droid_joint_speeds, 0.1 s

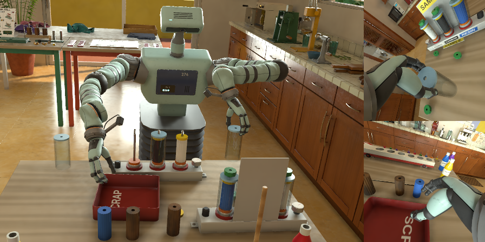R joints 94 47 -76 36 108 -48 55, 799 -279 936, 20 46 -87, 91 -41 0, 52, tips 13 7 105, 20 71 105, 5 72 105. L joints 105 58 -76 105 109 -122 145, 570 169 990, 0 0 -100, -81 -59 0, 48, tips 13 -10 105, 21 -71 106, 5 -71 105. Torso joints 174. Base. Camera 1814 -223 1518, -92 14 -37, 13 99 7

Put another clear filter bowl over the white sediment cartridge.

[0.00, 0.01, 0.00, 0.01, 0.00, 0.00, 0.01, 0.36, 0.000, 0.000, 0.000, 0.000, 0.000, 0.000, 0.000, 0.000, 0.000, 0.54, -0.46, -0.12, -0.48, 0.50, -0.24, 0.16, 0.59, 0.000, 0.000, 0.000, 0.000, 0.000, 0.000, 0.000, 0.000, 0.000, 0.000, 0.000, 0.000, 0.00]
